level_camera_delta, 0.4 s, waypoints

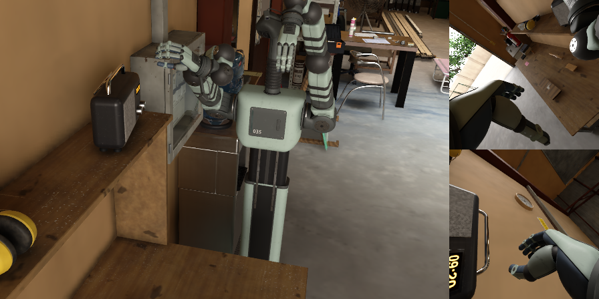R -170 353 1288, -100 4 1, -4 -75 -66, 31, tips 12 17 104, 18 61 105, 3 61 105, -11 62 102. L 188 366 1344, 0 100 0, 22 0 98, 81, tips 13 10 103, 18 -89 104, 3 -89 105, -11 -90 102. Camera 1078, 2 44 90, 100 -4 0

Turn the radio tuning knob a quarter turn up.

R496495512556500503499t500500500i500500500m500500500r500500500 L499500501500500500500
